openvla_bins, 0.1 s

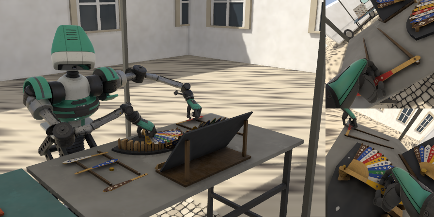R -83 160 1991, 0 88 47, 98 -8 16, 8, tips 18 29 107, 18 62 109, 7 43 69, -9 41 61, -21 40 55. L 191 77 2406, -8 98 19, -63 -20 75, 8, tips 17 -30 106, 18 -62 108, 7 -44 71, -10 -40 63, -21 -40 57. Base. Camera 757, -1 -96 -28

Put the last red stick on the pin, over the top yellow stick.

128 128 128 128 128 128 12 128 128 128 128 128 128 128 128 128 128 128 128 128 128 128 128 127 128 128 128 128 15 128 128 128 128 128 128 128 128 128 128 128 128 128 127 127 128 128 128
